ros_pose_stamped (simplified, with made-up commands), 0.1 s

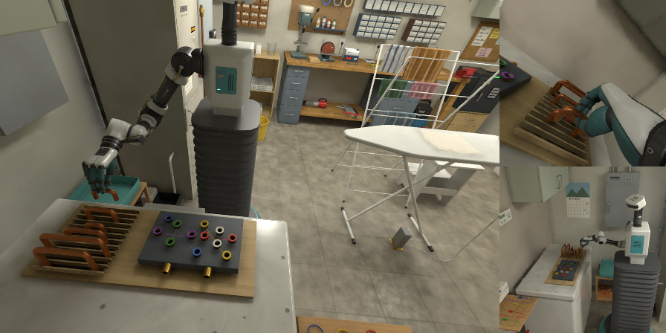R 504 -353 133, 51 0 -86, 86 0 51, 10, tips 15 35 124, 23 60 125, 6 59 125, -10 41 57, -21 41 52. Base. Camera 1041 118 695, -79 1 -61, -5 100 8
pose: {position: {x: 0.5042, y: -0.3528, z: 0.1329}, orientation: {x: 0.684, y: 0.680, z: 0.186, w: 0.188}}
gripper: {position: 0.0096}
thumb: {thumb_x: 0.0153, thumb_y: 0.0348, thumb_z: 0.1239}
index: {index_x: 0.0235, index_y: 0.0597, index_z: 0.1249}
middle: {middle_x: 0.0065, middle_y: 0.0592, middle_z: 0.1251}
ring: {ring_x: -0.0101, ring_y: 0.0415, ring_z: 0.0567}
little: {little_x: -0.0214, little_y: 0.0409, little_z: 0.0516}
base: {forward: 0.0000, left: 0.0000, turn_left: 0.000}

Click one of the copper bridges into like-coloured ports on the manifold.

pose: {position: {x: 0.5101, y: -0.3363, z: 0.1570}, orientation: {x: 0.647, y: 0.715, z: 0.196, w: 0.178}}
gripper: {position: 0.0000}
thumb: {thumb_x: 0.0169, thumb_y: 0.0557, thumb_z: 0.1159}
index: {index_x: 0.0217, index_y: 0.0501, index_z: 0.1212}
middle: {middle_x: 0.0057, middle_y: 0.0483, middle_z: 0.1203}
ring: {ring_x: -0.0100, ring_y: 0.0424, ring_z: 0.0558}
little: {little_x: -0.0212, little_y: 0.0414, little_z: 0.0510}
base: {forward: 0.0000, left: 0.0001, turn_left: 0.000}
